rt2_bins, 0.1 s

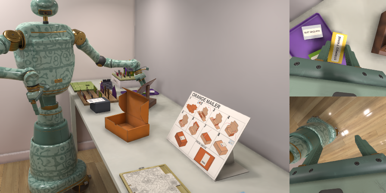R 329 -243 913, 2 18 -98, 68 -73 -12, 90. L 351 683 875, 45 14 -88, 29 -96 0, 39. Base. Camera 1731 -955 1456, -61 73 -30, 76 65 3

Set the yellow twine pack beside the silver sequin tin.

0 128 128 128 128 128 128 47 133 132 128 128 128 148 168 128 128 128
